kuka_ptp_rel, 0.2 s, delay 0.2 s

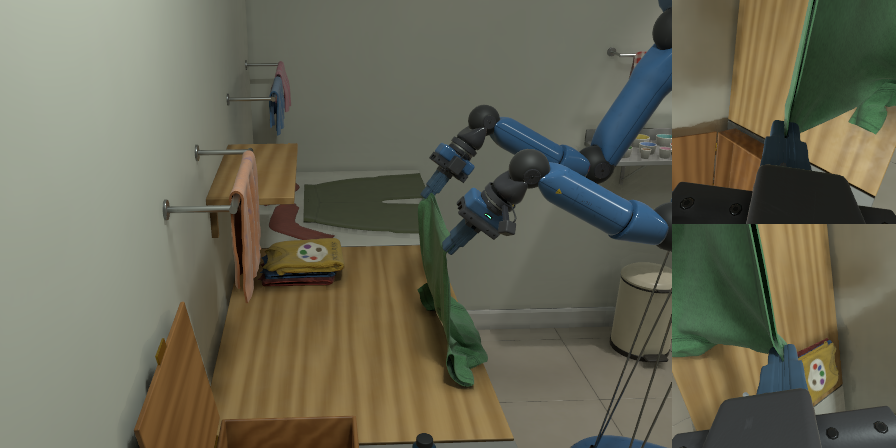R joints -4 21 99 8 -81 -88, 674 -150 326, 61 17 -78, 79 -1 61, 3. L joints -3 22 97 9 -81 -89, 678 150 324, 60 -18 -78, -79 1 -61, 3. Torso joints 837. Base. Camera 964 1423 901, -4 -92 -38, -100 4 -1

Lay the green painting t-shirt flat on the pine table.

R: PTP_REL {A1 0.23, A2 1.49, A3 -4.86, A4 0.51, A5 2.80, A6 -0.52}
R: GRIP(1.6)
L: PTP_REL {A1 0.14, A2 1.73, A3 -5.08, A4 0.37, A5 2.52, A6 -0.49}
L: GRIP(0.3)
